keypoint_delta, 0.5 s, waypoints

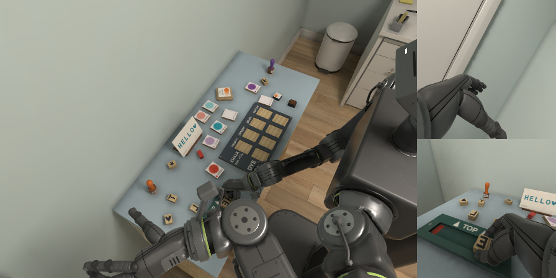R 34 948 342, -27 84 -47, -86 1 51, 16, tips 14 19 104, 14 58 105, 5 37 53, -8 36 47, -18 35 43. L -159 434 100, -89 23 38, 43 20 88, 81, tips 13 10 103, 18 -89 104, 3 -89 105, -11 -90 102, -24 -88 86. Base. Camera 1828, -3 84 54, 100 3 0

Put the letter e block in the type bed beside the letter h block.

R500499500504501498495501503t500496500i500504500m500500500r500500500l500500500 L500500500 B500500500
